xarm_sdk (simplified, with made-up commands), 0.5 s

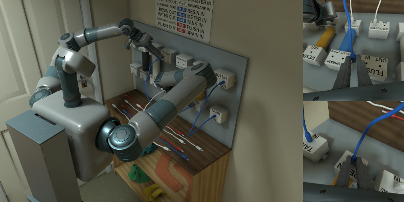R 730 -163 219, 53 -44 -73, 23 90 -38, 15. L 734 62 472, 53 -46 -71, 27 89 -37, 14. Base. Camera -458 -746 1042, 69 50 -52, 58 -81 -2
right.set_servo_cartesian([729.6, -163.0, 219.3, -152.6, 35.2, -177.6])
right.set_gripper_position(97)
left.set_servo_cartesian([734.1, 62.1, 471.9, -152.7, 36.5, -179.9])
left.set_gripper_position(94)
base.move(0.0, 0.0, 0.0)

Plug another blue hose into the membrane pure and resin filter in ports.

right.set_servo_cartesian([743.2, -166.9, 220.3, -151.7, 37.0, -176.5])
right.set_gripper_position(0)
left.set_servo_cartesian([734.0, 62.2, 472.0, -152.7, 36.5, -179.9])
left.set_gripper_position(2)
